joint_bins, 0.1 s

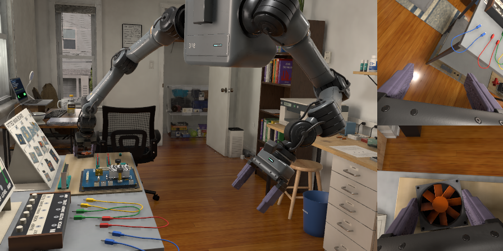R joints 20 66 -77 43 -30 -12 -8, 210 -805 28, -7 -48 -87, -99 16 0, 79. L joints -53 3 38 129 -62 -23 -137, 192 331 171, 53 -28 -80, -8 -96 28, 94. Torso joints 612. Camera 858 932 517, -60 -78 -18, -80 60 3

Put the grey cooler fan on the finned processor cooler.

128 133 129 136 126 125 130 187 128 128 128 128 128 128 128 255 128
